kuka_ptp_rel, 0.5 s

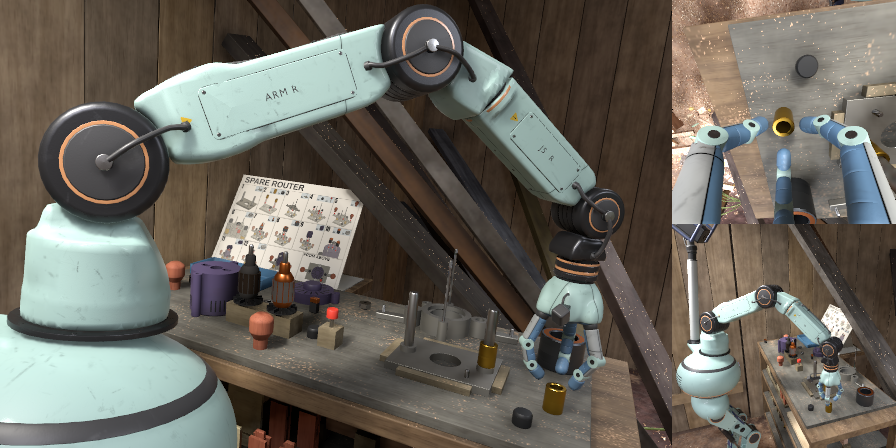R joints 64 56 68 8 52 -105, 255 -572 83, -1 0 -100, 81 59 0, 42, tips 0 -29 147, 25 14 146, -25 14 147. Torso joints 277. Base. Camera -543 -317 422, 97 13 -18, 15 -98 9

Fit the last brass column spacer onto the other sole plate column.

PTP_REL {A1 -0.23, A2 2.31, A3 -0.10, A4 0.42, A5 -2.70, A6 -0.80}
GRIP(41.8)
